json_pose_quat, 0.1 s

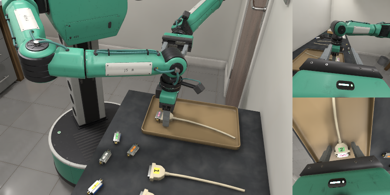R 614 71 18, 0 0 -100, 70 -71 0, 66. L 498 156 181, 70 -71 1, -71 -70 0, 60. Camera 1162 -344 609, -69 41 -60, 50 86 2
{"right": {"position": [0.614, 0.071, 0.018], "rotation": [0.001, -0.925, -0.381, 0.000], "gripper": 0.066}, "left": {"position": [0.498, 0.156, 0.181], "rotation": [0.272, 0.651, -0.272, 0.655], "gripper": 0.060}}

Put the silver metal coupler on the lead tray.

{"right": {"position": [0.616, 0.074, 0.030]}}
